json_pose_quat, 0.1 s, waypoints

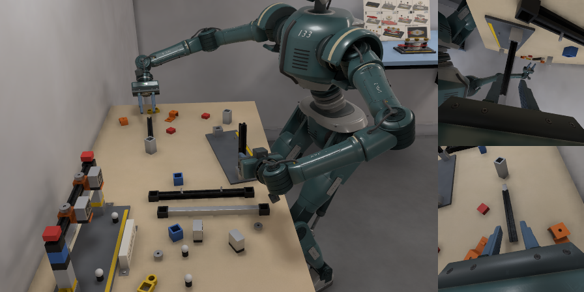R 562 -352 59, 16 69 -70, 98 -22 0, 38. L 409 250 141, -14 -96 -26, 99 -14 0, 34. Base. Camera 863 1089 734, -34 -79 -51, -92 40 -1
{"right": {"position": [0.562, -0.352, 0.059], "rotation": [0.238, -0.721, -0.576, -0.302], "gripper": 0.038}, "left": {"position": [0.409, 0.250, 0.141], "rotation": [0.399, 0.599, 0.521, -0.459], "gripper": 0.034}, "base": [0.000, 0.000, 0.000]}

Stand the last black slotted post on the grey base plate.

{"right": {"rotation": [0.236, -0.721, -0.577, -0.302]}, "left": {"position": [0.414, 0.257, 0.146], "rotation": [0.398, 0.599, 0.523, -0.457]}, "base": [-0.001, 0.000, 0.000]}
